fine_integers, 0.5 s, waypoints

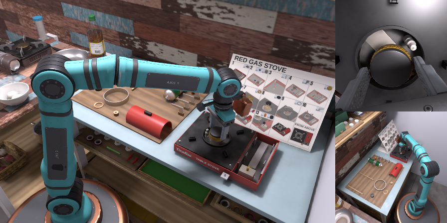R 581 -388 89, -2 1 -100, 32 95 0, 67. Camera -112 -799 830, 55 54 -64, 70 -71 0
58120,-38812,8918,-5107,-30780,-119,6678

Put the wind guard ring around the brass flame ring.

57865,-37028,13772,-5111,-30785,-104,6678
